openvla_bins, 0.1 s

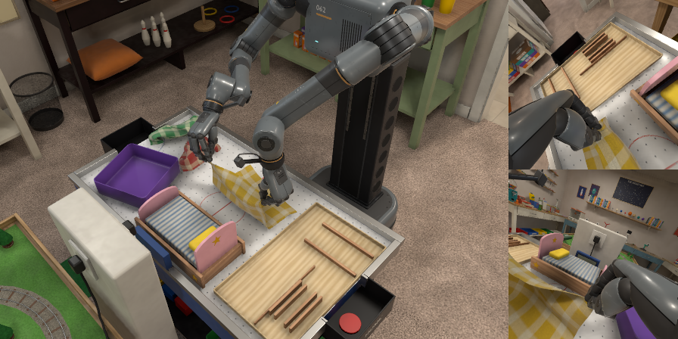R -138 -38 1415, 11 92 36, -66 34 -67, 0, tips 14 43 122, 24 48 124, 6 50 127, -13 47 121. L 32 83 1295, -30 41 86, -64 -76 13, 0, tips 16 -39 124, 24 -50 125, 6 -48 125, -13 -47 121. Base. Camera 1070, -4 -72 -69

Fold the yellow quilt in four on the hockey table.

130 128 130 128 129 129 0 128 128 128 128 128 128 128 128 128 128 128 128 128 128 129 128 128 128 0 128 128 128 128 128 128 128 128 128 128 128 128 128 128 128
